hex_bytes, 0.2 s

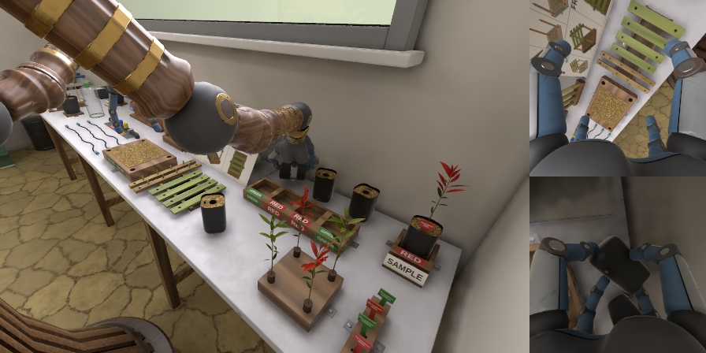R 124 481 853, 7 88 47, 100 -3 -9, 90, tips 0 -59 178, 42 0 178, 0 51 178, -37 0 178. L -383 274 829, 24 95 22, 50 8 -86, 195, tips 0 110 179, 110 0 179, 0 -110 179, -110 0 179. Base. Camera 561, 1 53 85, 100 -2 0

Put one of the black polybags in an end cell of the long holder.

7EF7FE6FD7E77EB8589F08008008008008008008008008008008008007FE8047FC800800800000800800800800800800800800800800800800800800800
